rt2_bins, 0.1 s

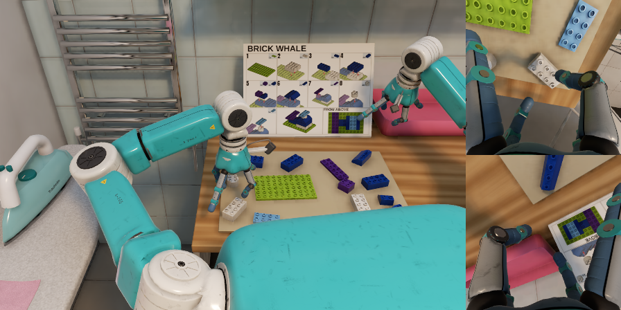R 604 -323 147, 35 -2 -94, 93 13 34, 46, tips 0 -29 124, 96 0 109, 0 30 123, -93 0 112. L 424 147 79, -1 0 -100, -65 -76 0, 45, tips 0 29 123, 91 0 113, 0 -29 123, -92 0 112. Base. Camera -261 229 667, 81 -10 -58, -13 -99 -1

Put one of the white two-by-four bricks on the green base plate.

0 128 128 126 128 128 128 163 128 128 128 128 128 128 128 128 128 128 128 128 129 128 126 128 128 128 164 128 128 128 128 128 128 128 128 128 128 128 128 128 128 128
